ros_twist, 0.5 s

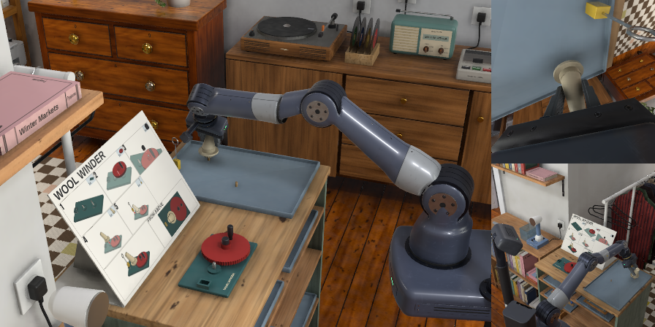R 687 -321 75, 2 -55 -84, 95 -24 18, 35. Base. Camera 389 1437 1039, 10 -86 -51, -99 -11 -1

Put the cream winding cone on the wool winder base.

twist: {linear: {x: -0.024, y: 0.149, z: 0.066}, angular: {x: 0.01, y: 0.00, z: 0.82}}
gripper: {position: 0.025}
cmd_vel: {linear: {x: 0.000, y: 0.000}, angular: {z: 0.000}}
